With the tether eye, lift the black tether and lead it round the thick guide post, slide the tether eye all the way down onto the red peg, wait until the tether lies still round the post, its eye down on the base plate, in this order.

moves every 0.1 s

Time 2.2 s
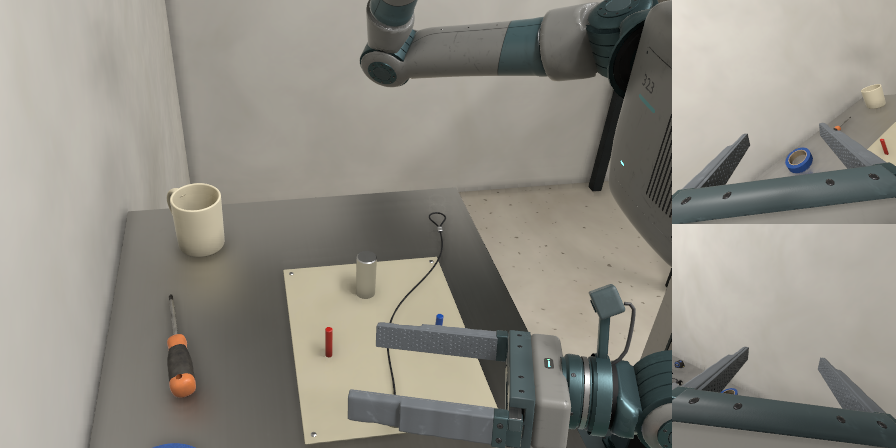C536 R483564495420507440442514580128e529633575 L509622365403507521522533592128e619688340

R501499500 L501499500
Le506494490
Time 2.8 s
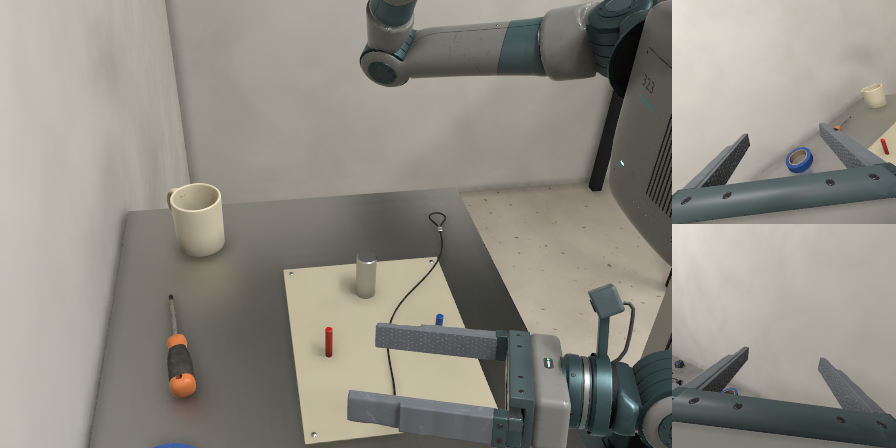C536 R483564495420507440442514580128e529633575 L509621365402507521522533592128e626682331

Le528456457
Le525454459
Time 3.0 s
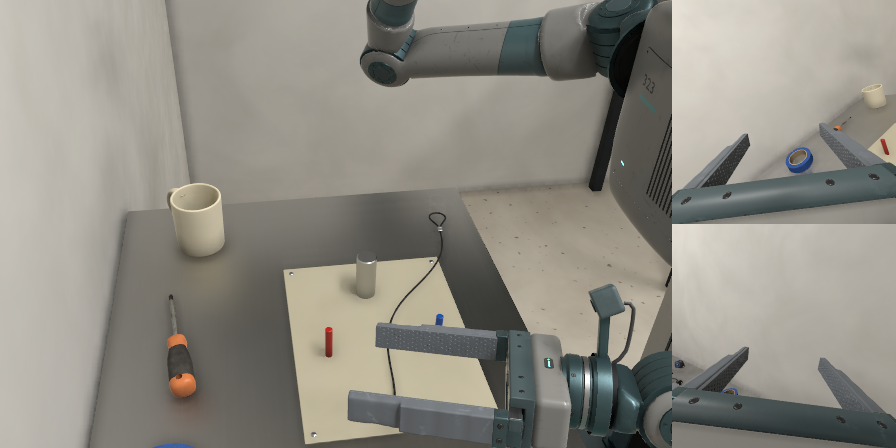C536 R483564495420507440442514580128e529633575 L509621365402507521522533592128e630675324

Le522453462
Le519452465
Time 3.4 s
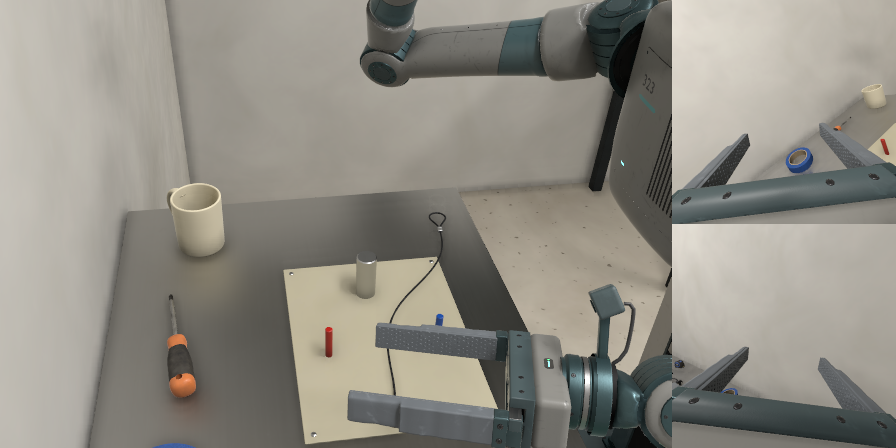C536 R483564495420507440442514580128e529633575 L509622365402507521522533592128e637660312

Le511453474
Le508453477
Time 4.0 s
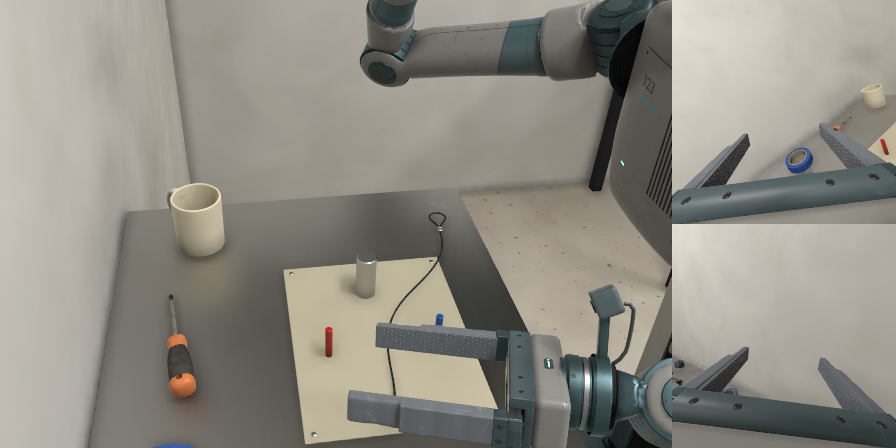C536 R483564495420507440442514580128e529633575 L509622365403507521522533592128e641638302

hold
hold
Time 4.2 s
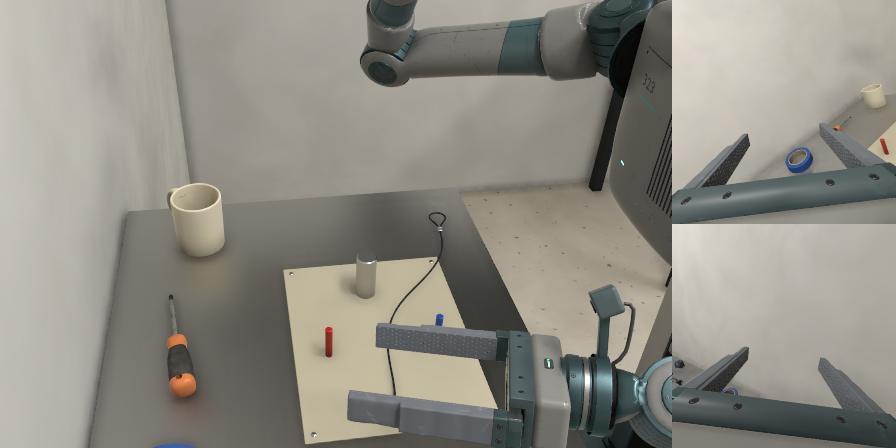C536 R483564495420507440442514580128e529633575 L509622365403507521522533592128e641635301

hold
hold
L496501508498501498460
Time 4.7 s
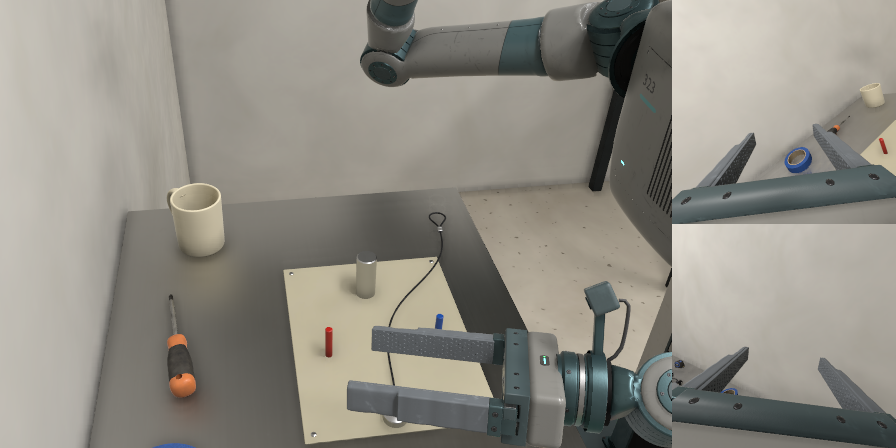C536 R483564495420507440442514580128e529633575 L508622366403509521523534591090e639635301

L483508531492502491460e445525510
L482509535491503490460e438531516
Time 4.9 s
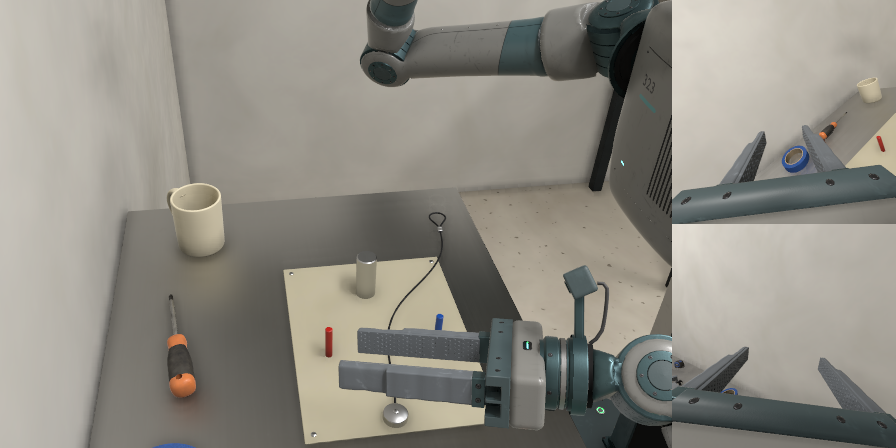C536 R483564495420507440442514580128e529633575 L505623370403514522525537589052e631638302

R502499501 L482511541490505488484e427533524
L482513549488506486500e417526528
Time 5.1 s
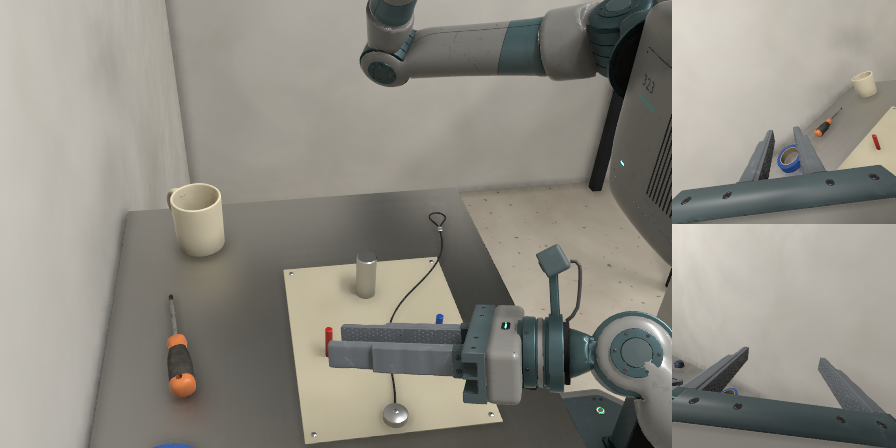C536 R483564495420507440442514580128e529633575 L502625376405521522529539587036e621644305

L482514557486508484500e407515532
L484515565484509482500e400503537
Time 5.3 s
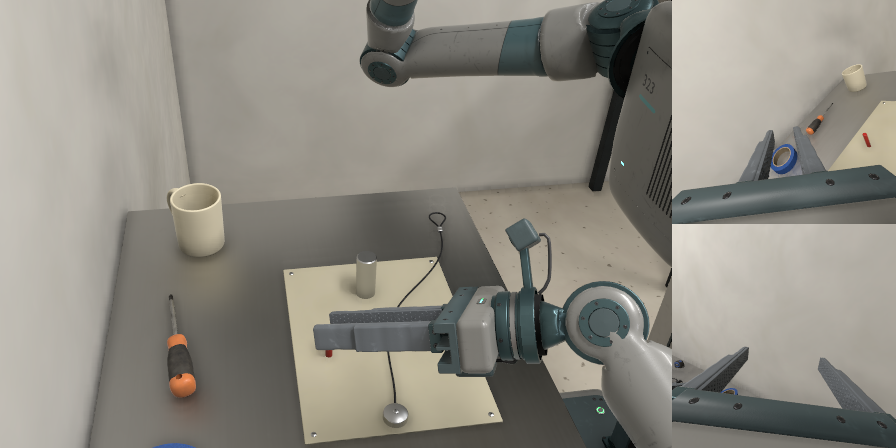C536 R483564495420507441442514580128e529633575 L499628384408530524535543583036e607647309

L487516569484510481500e400493542
L492517572484511480500
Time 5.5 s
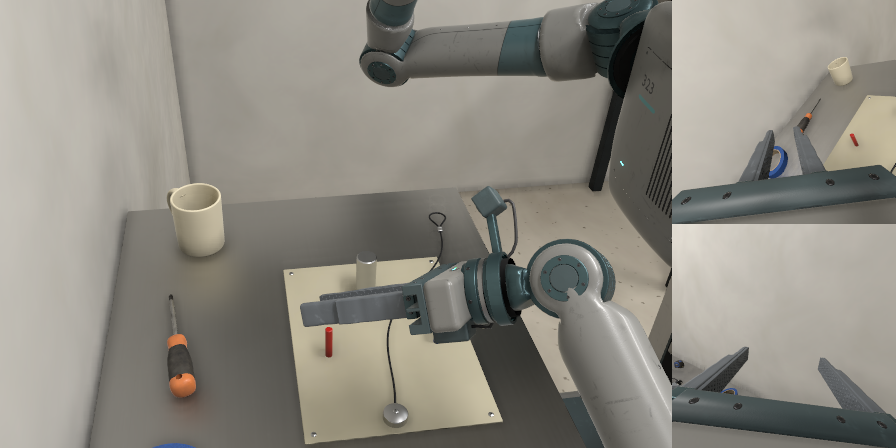C536 R483564495420507441442514580128e529633575 L496631395413542525544545577036e591647316

L498517572485512480500
L504517572485513480500
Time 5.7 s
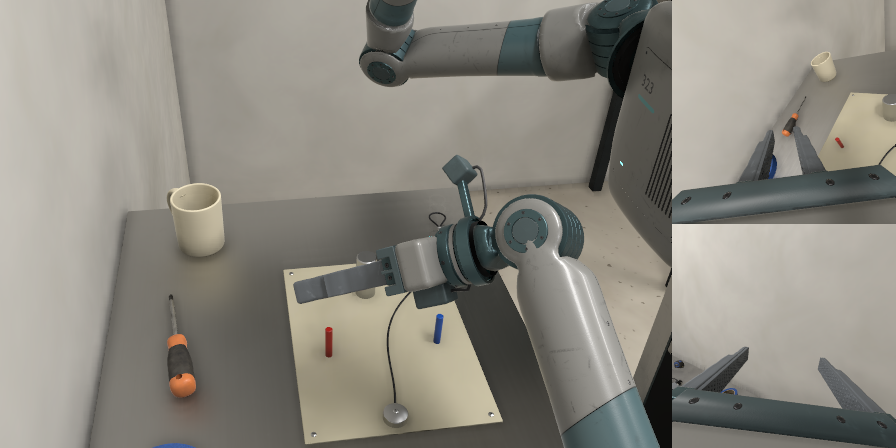C536 R483564495420507441442514580128e529633575 L495634406419553527554546571036e576645323

L509517572486514481500
L514517571487515481500
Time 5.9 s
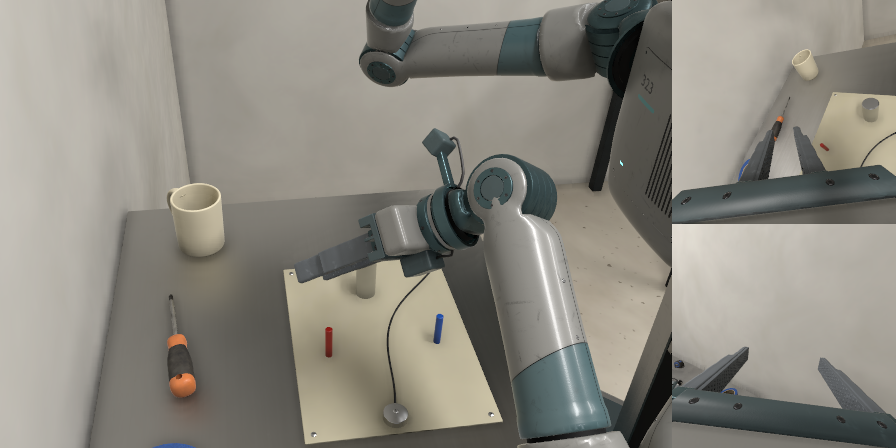C536 R483564495420507441442514580128e529633575 L495636415425561527561546565036e564642332

L519517571489515482500e445477554
L523517570490515482500e451469550
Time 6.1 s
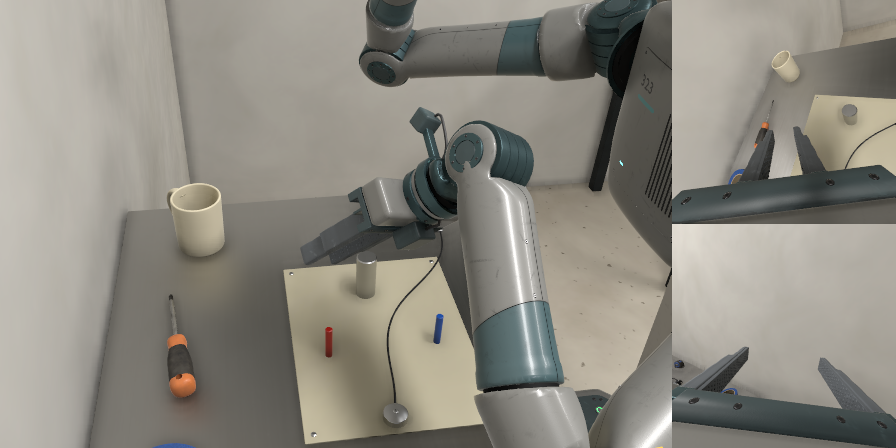C536 R483564495420507441442514580128e529633575 L498639429437572529573542554036e554638341

L527516568491515483500e457460545
L531517566492515483500e462463546
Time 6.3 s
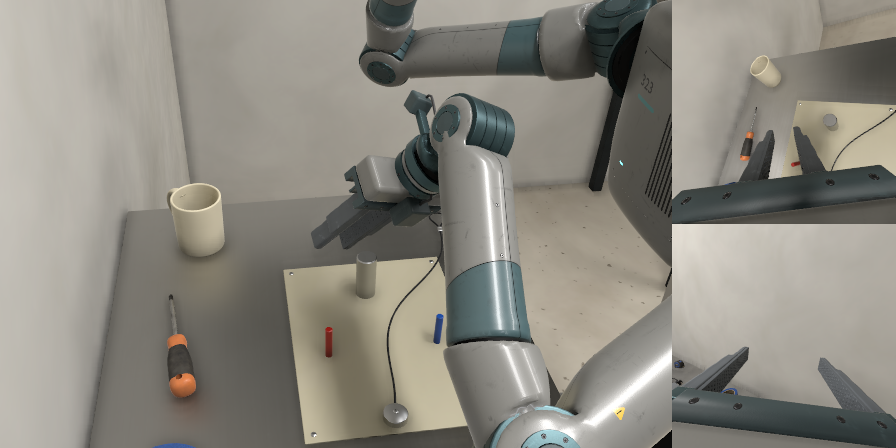C536 R483564495420507440442514580128e529633575 L500642438444577530579539548036e547633349

L534517564493515484500e468475548
L537518563494515484500e472478547
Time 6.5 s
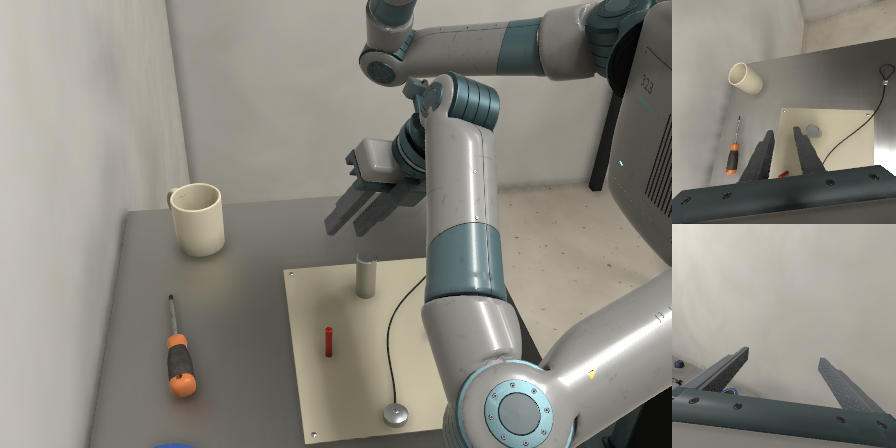C536 R483564495420507440442514580128e529633575 L505644448454584530586533539036e541627356

L539518562495515485500e475481550
L542519561496515485500
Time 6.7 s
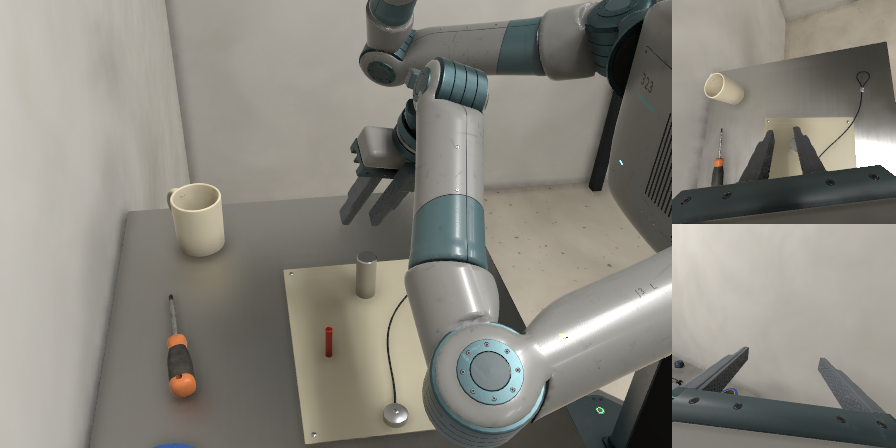C536 R483564495420507440442514580128e529633575 L512648461466589530592525529036e537624364

L544519559497515486500
L546520557498514486500
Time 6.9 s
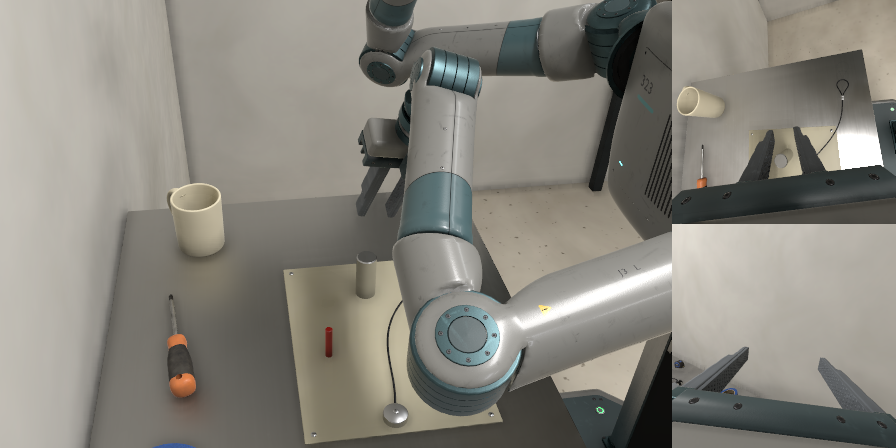C536 R483564495420507440442514580128e529633575 L519651471476592530596518521036e533623373

L547523554498514487500
L548526552499514487500
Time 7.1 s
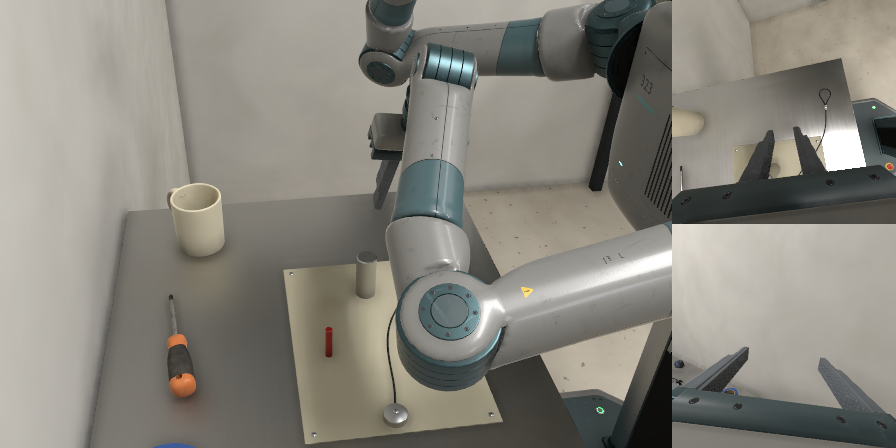C536 R483564495420507440442514580128e529633575 L524654477483594531598513515036e531625381

L548528548499512488500
L546531542500509492500
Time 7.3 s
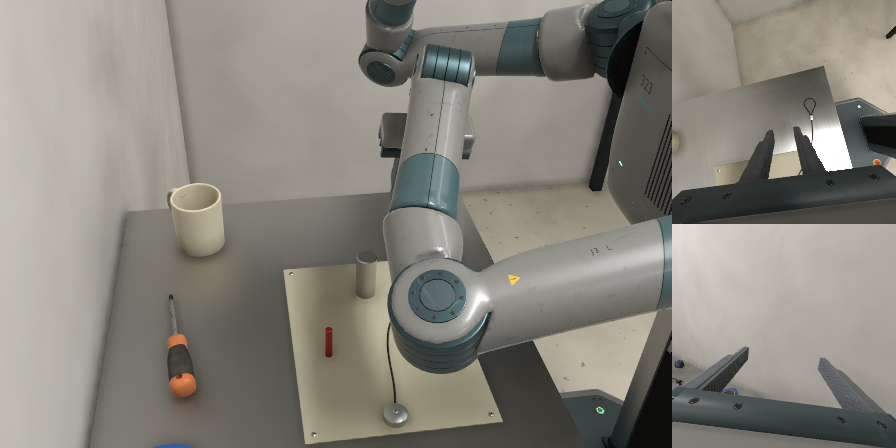C536 R483564495420507440442514580128e529633575 L533660488494595531600504506036e531628389

L541532534
L533529523
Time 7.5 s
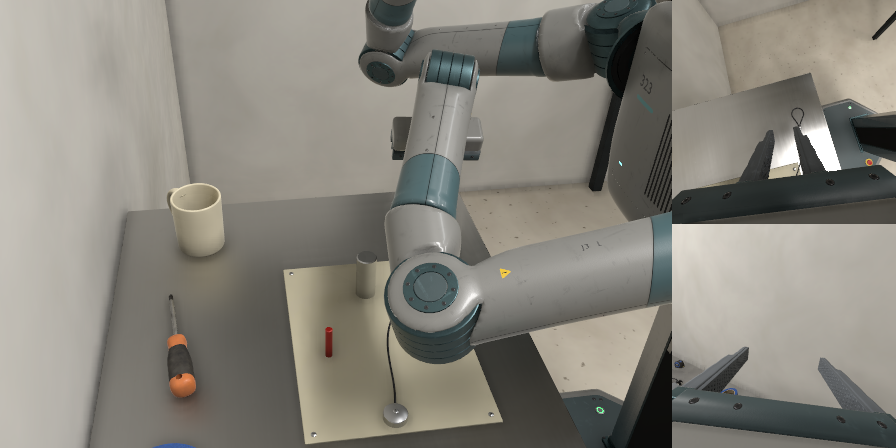C536 R483564495420507440442514580128e529633575 L540665494498595530600501502036e531631395

L524522513
L515514506
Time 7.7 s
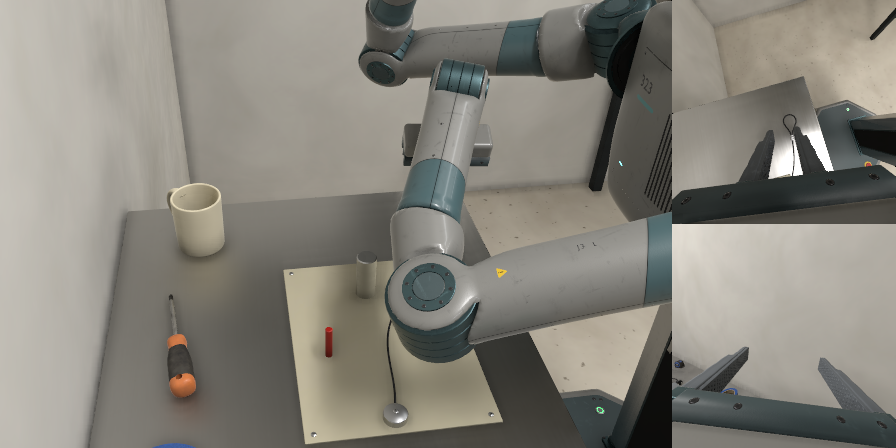C536 R483564495420507440442514580128e529633575 L544669497499595531600501502036e532635398

hold
L504502501
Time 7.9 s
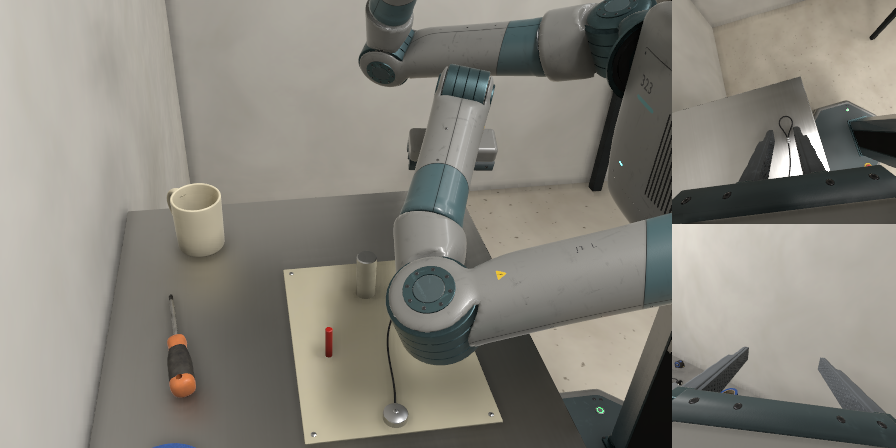C536 R483564495420507440442514580128e529633574 L546671498499595531600501502036e532636399

L502500500500500499500
hold
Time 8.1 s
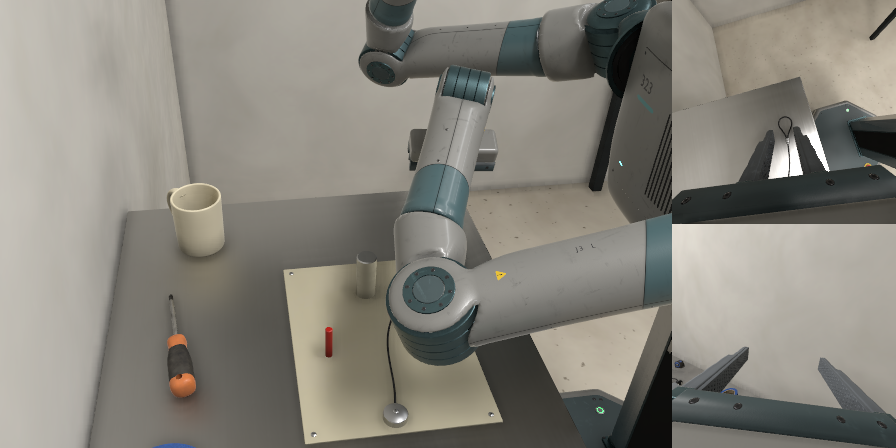C536 R483564495420507440442514580128e529633575 L546671498499595531600501502036e532636399

hold
hold
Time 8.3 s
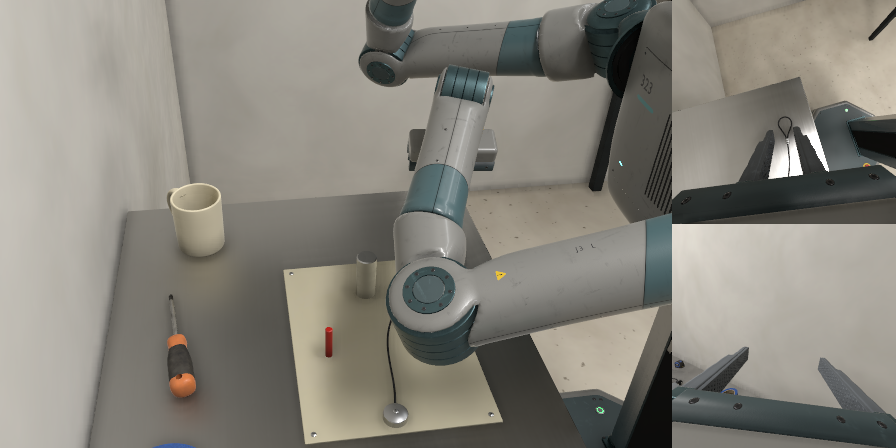C536 R483564495420507440442514580128e529633575 L546671498500595531600500502036e532636399

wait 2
L502499498
hold
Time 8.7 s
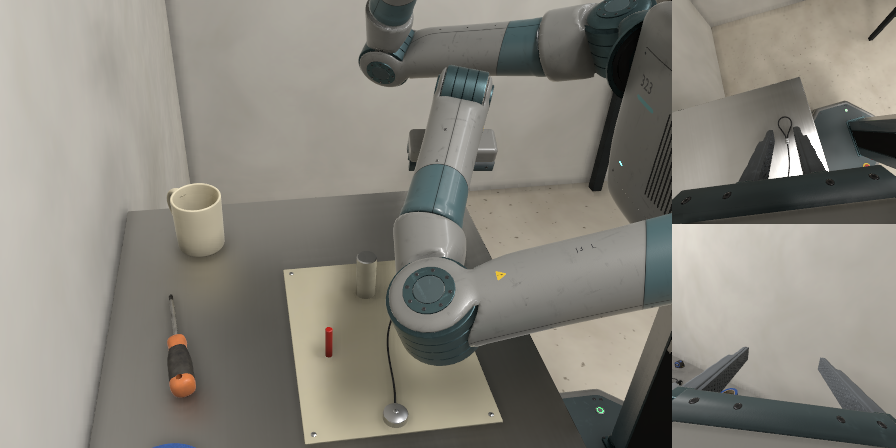C536 R483564495420507440442514580128e529633575 L546671498500595531600500502036e532636399

hold
L502499499
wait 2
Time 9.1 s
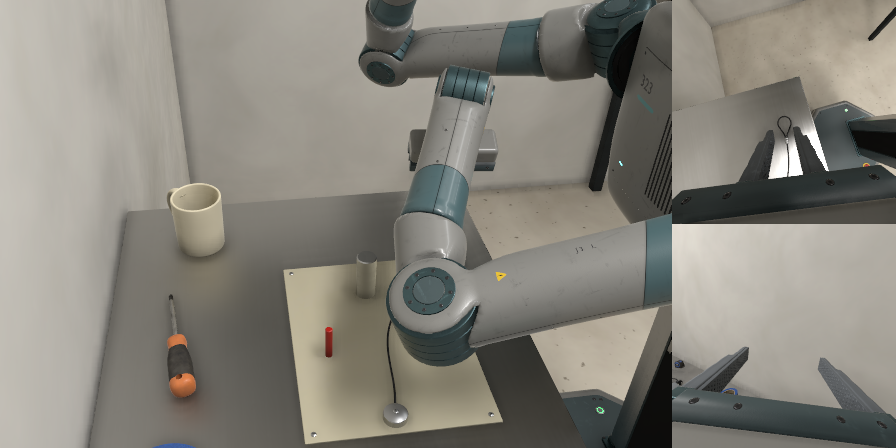C536 R483564495420507440442514580128e529633575 L546671498500595531600500502036e532636399

L501499499500500500484
L502502498
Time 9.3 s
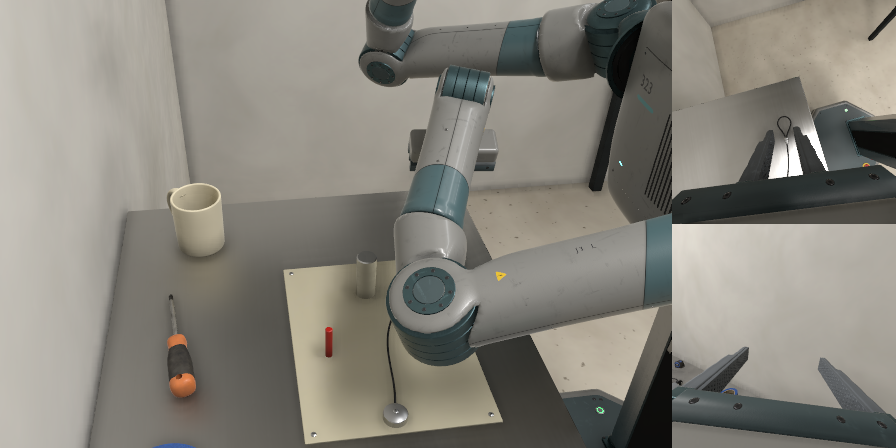C536 R483564495420507440442514580128e529633575 L546671498500595531600500502036e532636399

L502504498
L502506497
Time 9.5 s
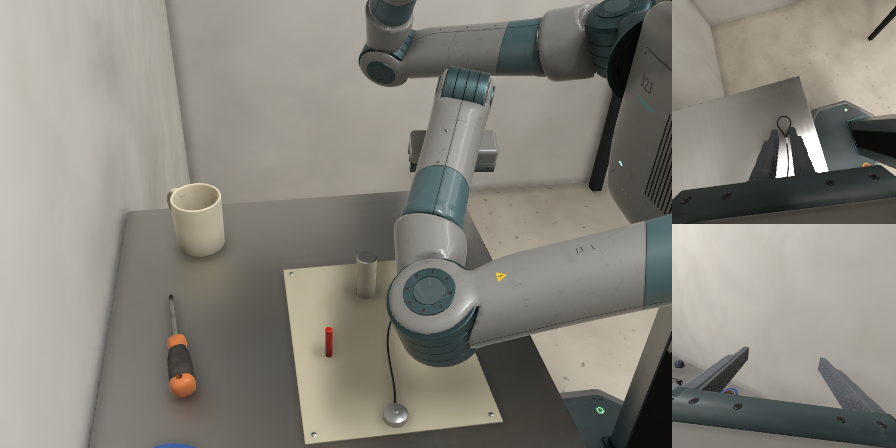C536 R483564495420507440442514580128e529633575 L547672497500595531600500502020e533637399

L502506497
L502506497
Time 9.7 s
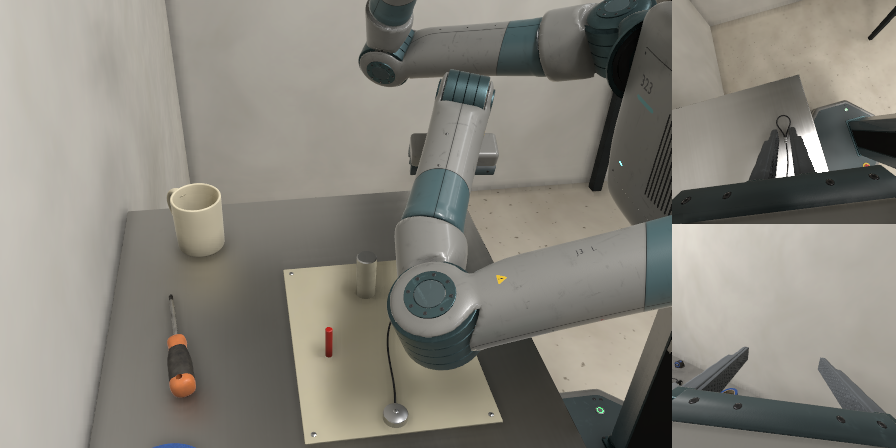C536 R483564495420507440442514580128e529633575 L547673497500595531600500502020e533637398

L502506498
L502506498
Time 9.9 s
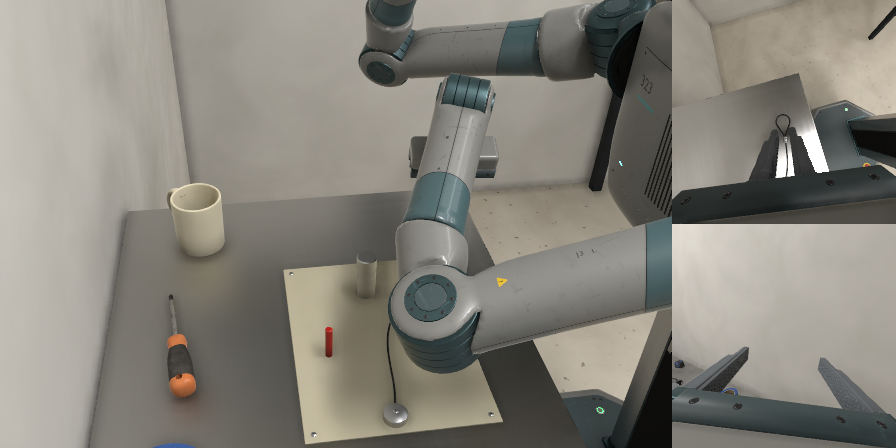C536 R483564495420507440442514580128e529633575 L547674497500595531600500502020e533638398

L502506498
L502506498
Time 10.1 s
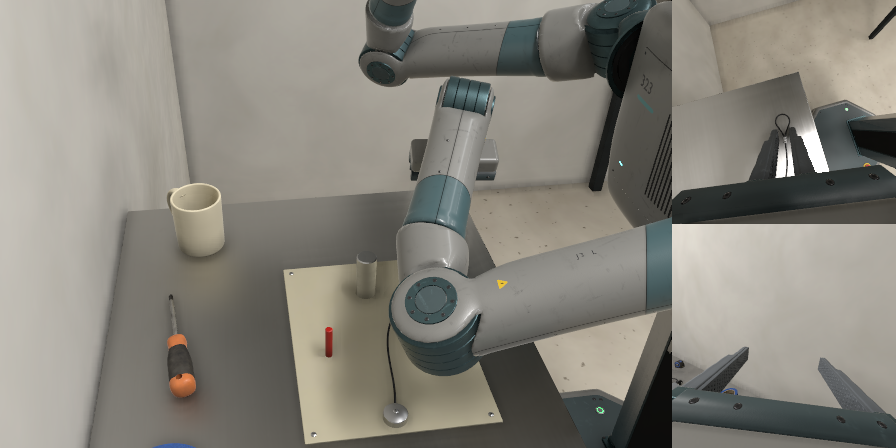C536 R483564495420507440442514580128e529633575 L547675497500595531600500502020e533639397

L502506498
L502506498
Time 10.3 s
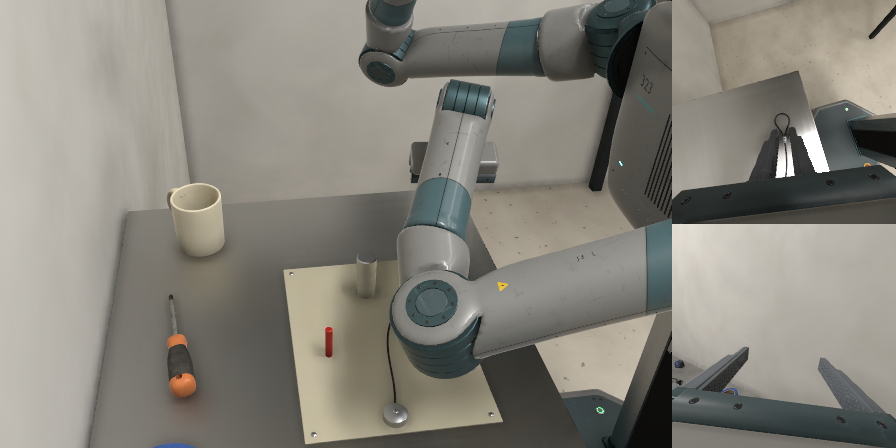C536 R483564495420507440442514580128e529633575 L547676496500595531600500502020e534639397

L501506498
L501506499
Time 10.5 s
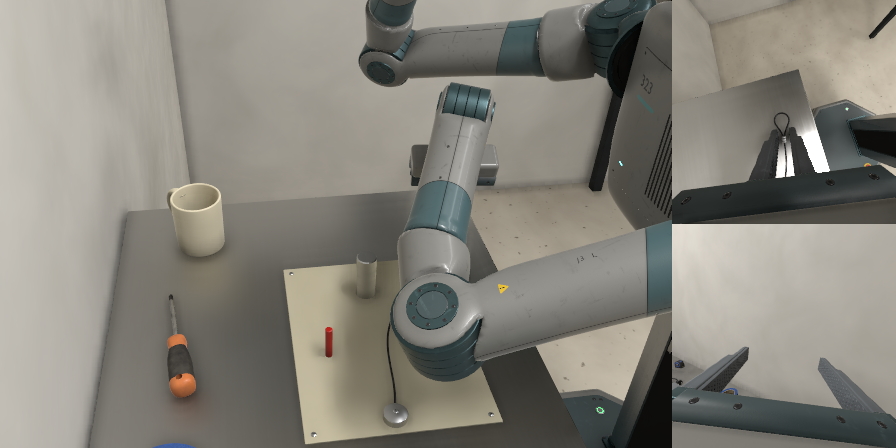C536 R483564495420507440442514580128e529633575 L547677496500595531600500502020e534640397

L501506499
L501506499
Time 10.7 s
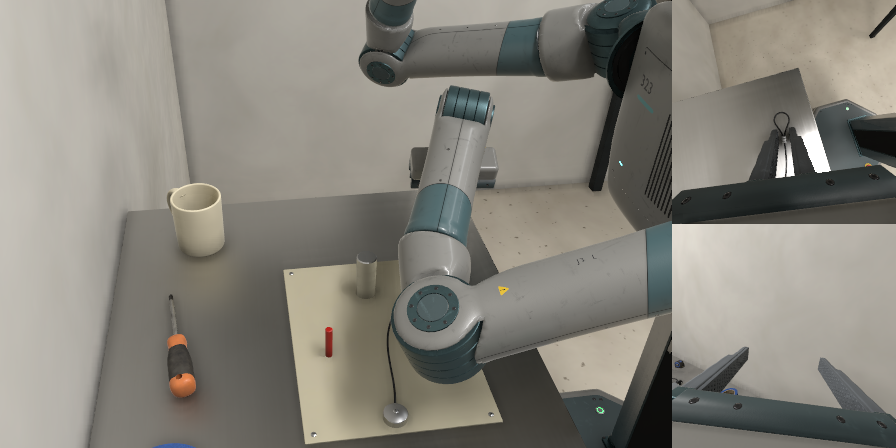C536 R483564495420507440442514580128e529633575 L547678496500595531600500502020e534641396

L501506499
L501499499
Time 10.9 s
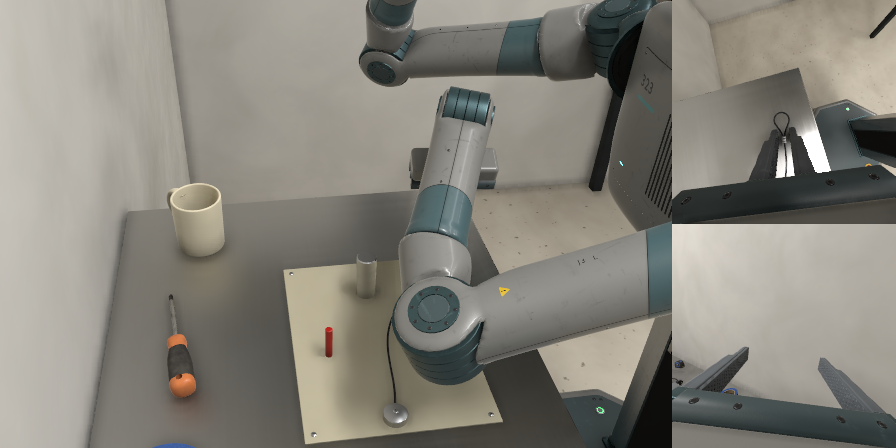C536 R483564495420507440442514580128e529633575 L547678496500595531600500502020e534641396

hold
hold
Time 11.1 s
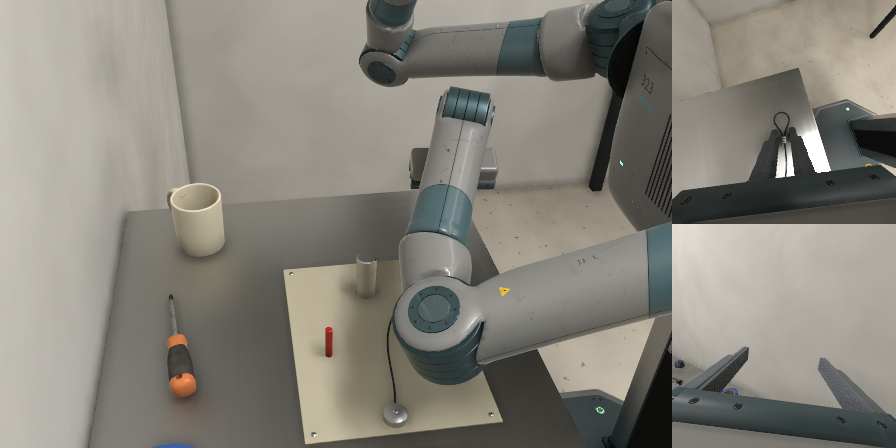C536 R483564495420507440442514580128e529633575 L547678496500595531600500502020e534641396

hold
hold
hold
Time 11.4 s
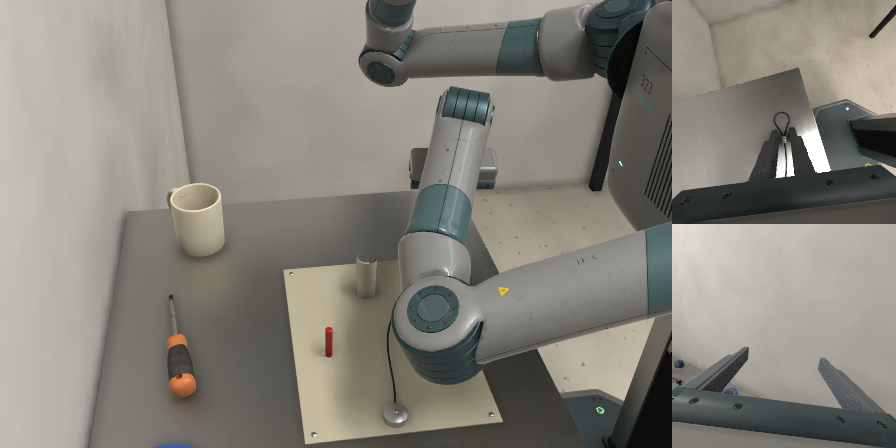C536 R483564495420507440442514580128e529633575 L547678496500595531600500502020e534641396

L502499500500499501480
hold
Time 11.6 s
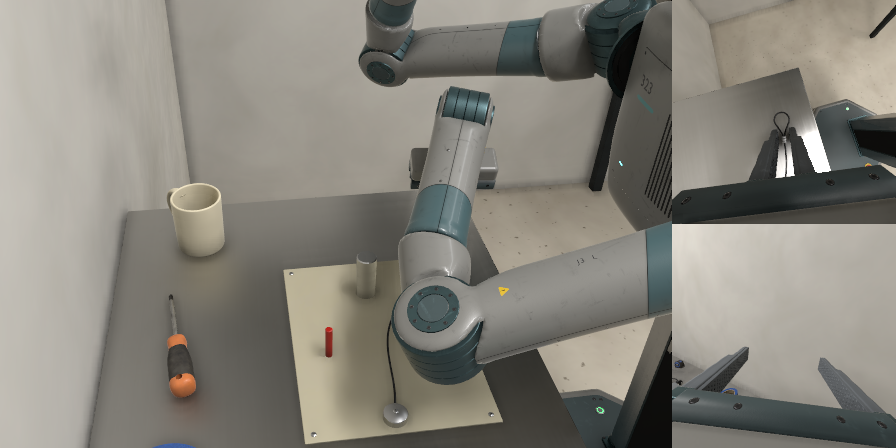C536 R483564495420507440442514580128e529633575 L547678496500595531600500502019e534641396

hold
hold
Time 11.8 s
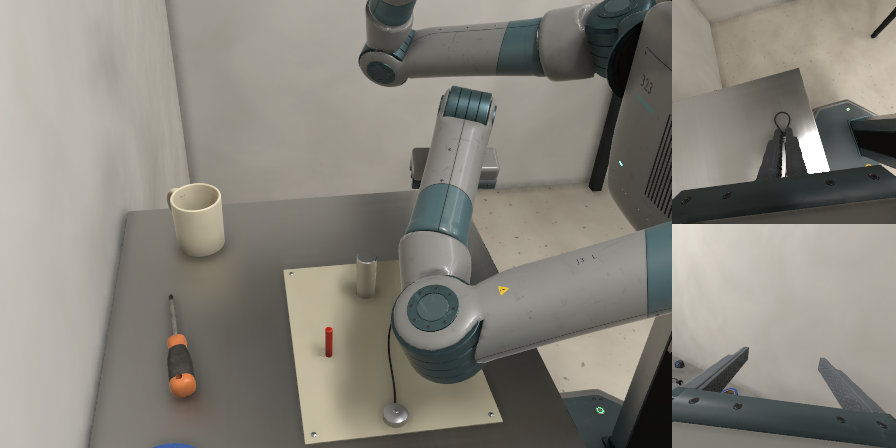C536 R483564495420507440442514580128e529633575 L547678496499595531600500503007e534641397

L501497499
L501492499
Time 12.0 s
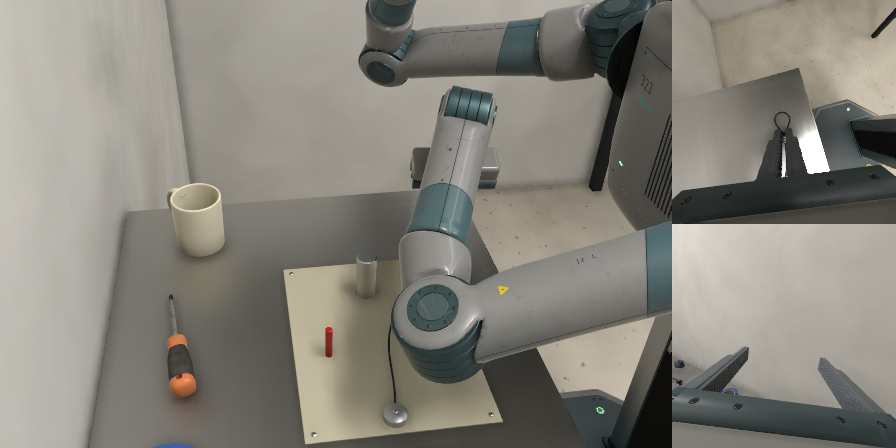C536 R483564495420507440442514580128e529633575 L547678496499595531600500503007e534641397

L501484499
L501475499
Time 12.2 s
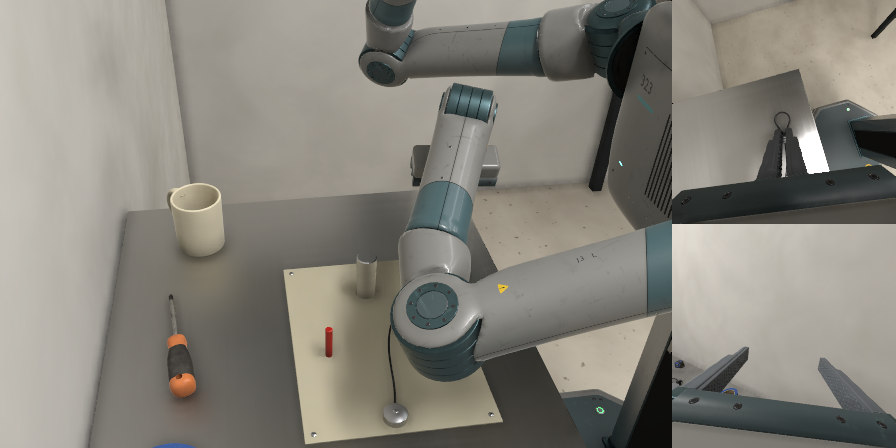C536 R483564495420507440442514580128e529633575 L547676496499595531600501503007e534640397

L501471499
L501470500
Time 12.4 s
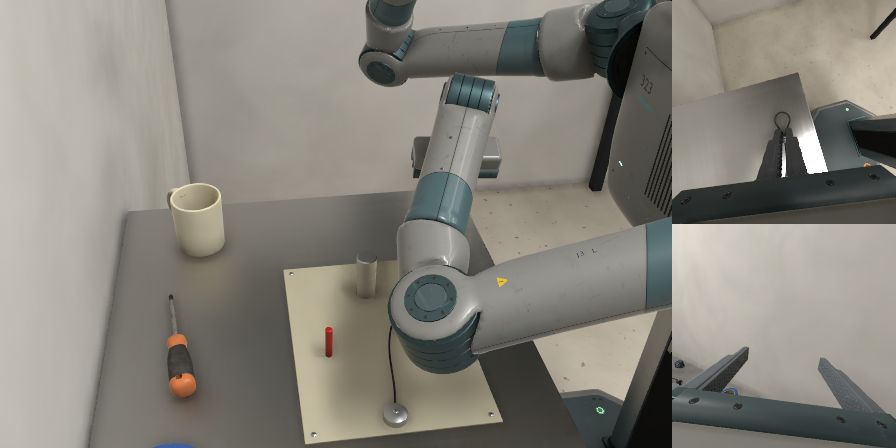C536 R483564495420507440442514580128e529633575 L547672496499595531600501503007e533637398

L501477500
L501485499
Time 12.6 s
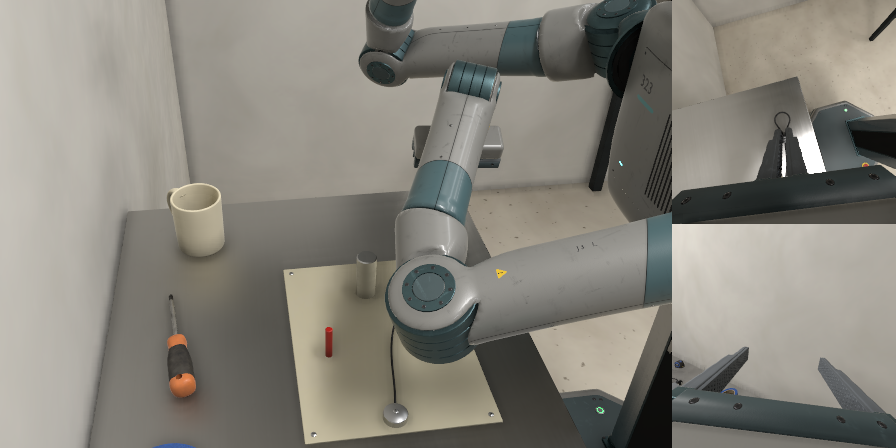C536 R483564495420507440442514580128e529633575 L547668496499595531600501503007e532634398

hold
L501497499
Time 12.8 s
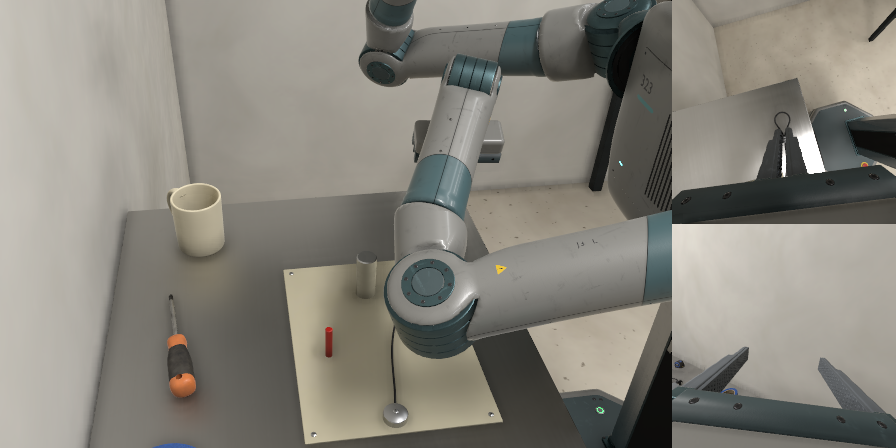C536 R483564495420507440442514580128e529633575 L547666496499595531600501503007e531633399

hold
hold
L495500501501495500500
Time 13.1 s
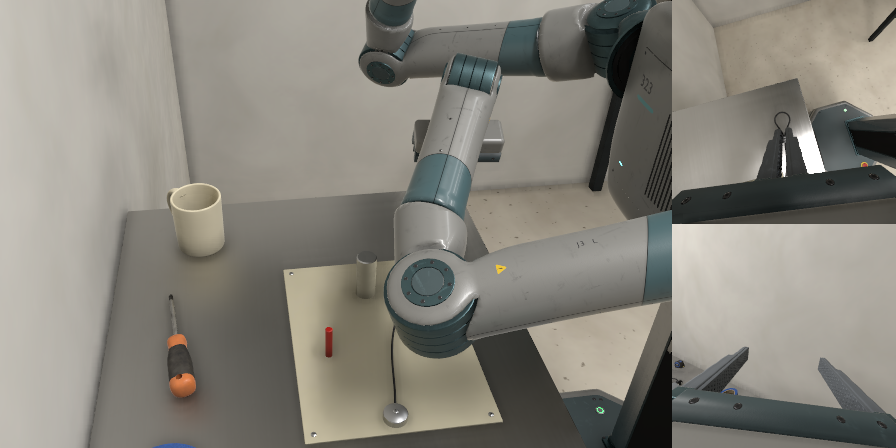C536 R483564495420507440442514580128e529633575 L547666496499595531600500503007e531633399

L488501502501488500500
L478504504503479500500
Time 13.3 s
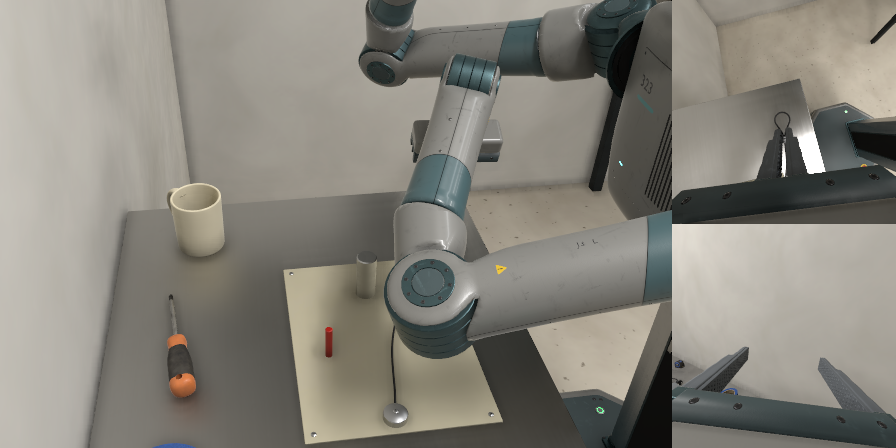C536 R483564495420507440442514580128e529633575 L546666497498595531600500507007e531633399

L471507504504472501500
L463511503506465502500
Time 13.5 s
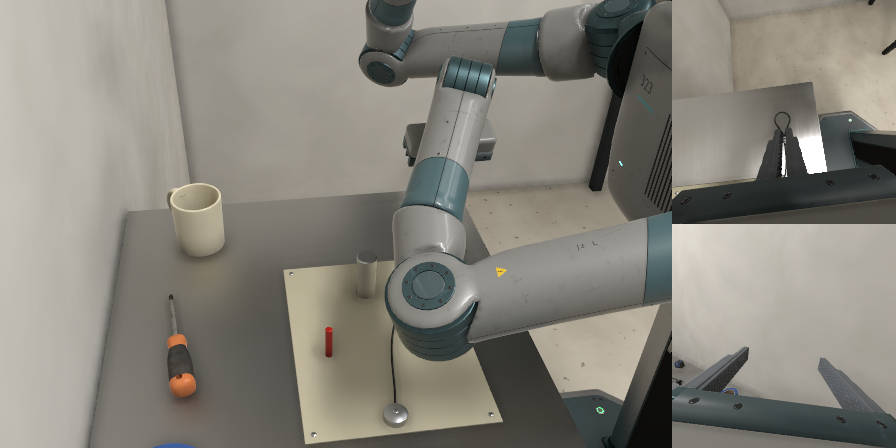C536 R483564495420507440442514580128e529633575 L542667497493595532598500521007e532634398

L458515500507460504500
L454517497507457504500
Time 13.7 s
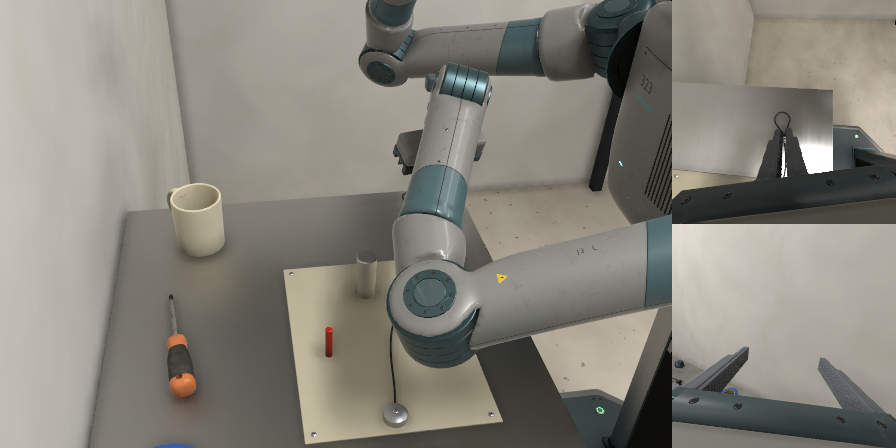C536 R483564495420507440442514580128e529633575 L535670498486593533592500540007e533637398

L453518493506455505500
L452515489504454504500e503509503
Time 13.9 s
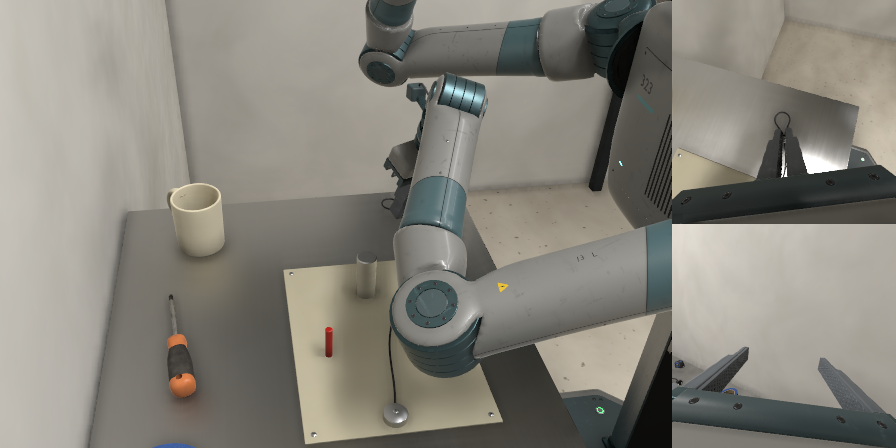C536 R483564495420507440442514580128e529633575 L529672497478592532583500556007e534640397

L453512485502454503500e498496506
L454507480501453502500e492477506
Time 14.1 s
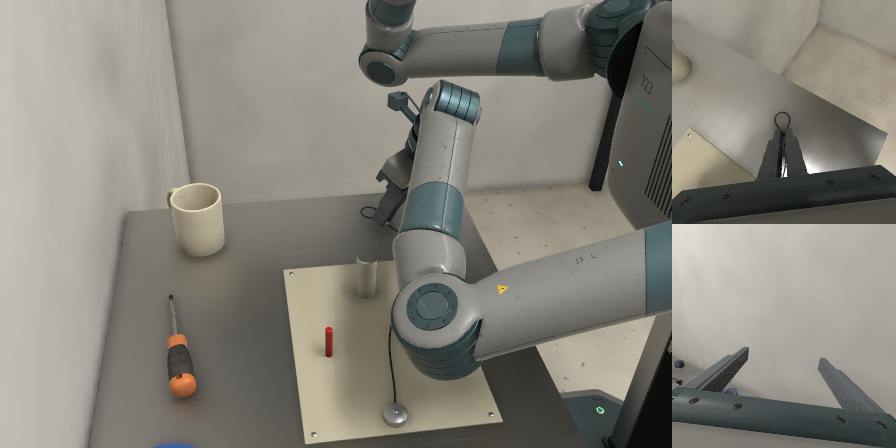C536 R483564495420507440442514580128e529633575 L522675496469591527566500575007e534641398

L456502476500454501500e487460504
L459500472500453501500e486453503
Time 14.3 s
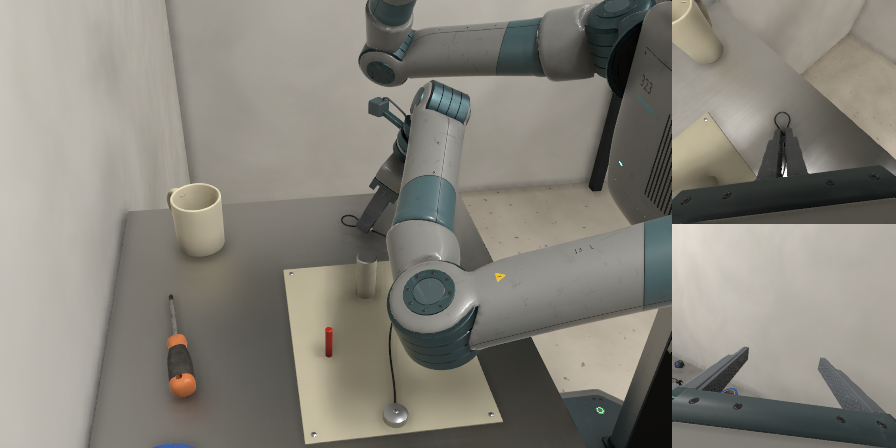C536 R483564495420507440442514580128e529633575 L513676492461591516539500592007e532636399

L462498469500454501500e488454504
L466498465500453501500e490454504
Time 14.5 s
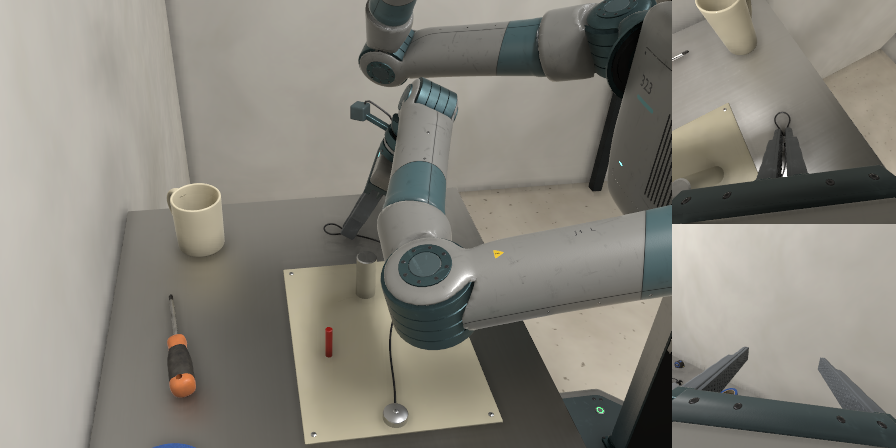C536 R483564495420507440442514580128e529633575 L506676487458591506515500599007e530628400

L469498461500454501500e491450503
L473498458500453500500e493455502
